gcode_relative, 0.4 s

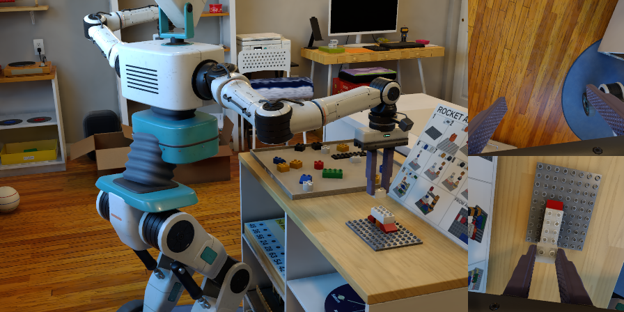R 225 -632 94, 0 1 -100, -91 42 0, 31. L 382 503 238, 0 0 -100, 0 -100 0, 128. Base. Camera -940 -1389 640, 63 71 -32, 74 -67 -3

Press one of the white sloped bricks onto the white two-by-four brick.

T1 G91 G1 X-11.5 Y-13.7 Z-15.4 A-0.2 B-0.2 C-1.4 S20.6
